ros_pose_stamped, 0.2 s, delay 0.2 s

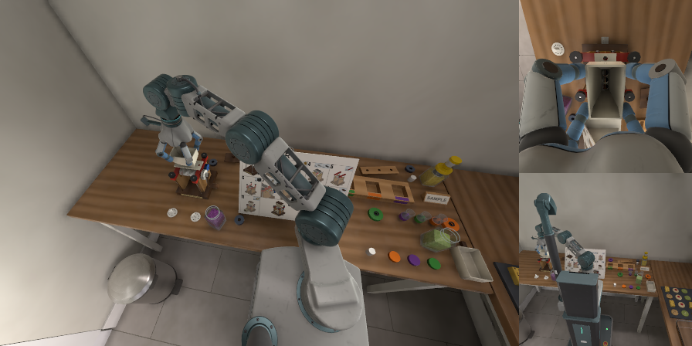R 425 548 223, 1 14 -99, 71 -69 -9, 79, tips 0 -49 157, 49 0 157, 0 49 157, -49 0 157. Base. Head 10 55. Camera 11 176 767, 56 10 -82, 17 -98 0
pose: {position: {x: 0.4251, y: 0.5477, z: 0.2230}, orientation: {x: -0.920, y: -0.386, z: -0.031, w: 0.062}}
gripper: {position: 0.0792}
thumb: {thumb_x: 0.0000, thumb_y: -0.0488, thumb_z: 0.1568}
index: {index_x: 0.0494, index_y: 0.0000, index_z: 0.1571}
middle: {middle_x: 0.0000, middle_y: 0.0493, middle_z: 0.1571}
ring: {ring_x: -0.0489, ring_y: 0.0000, ring_z: 0.1569}
base: {forward: 0.0000, left: 0.0000, turn_left: 0.000}
head: {pan: 0.175, tilt: 0.961}

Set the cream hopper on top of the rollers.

pose: {position: {x: 0.4240, y: 0.5481, z: 0.2173}, orientation: {x: -0.920, y: -0.386, z: -0.030, w: 0.058}}
gripper: {position: 0.0643}
thumb: {thumb_x: 0.0000, thumb_y: -0.0378, thumb_z: 0.1548}
index: {index_x: 0.0294, index_y: -0.0010, index_z: 0.1522}
middle: {middle_x: 0.0010, middle_y: 0.0293, middle_z: 0.1521}
ring: {ring_x: -0.0299, ring_y: -0.0010, ring_z: 0.1519}
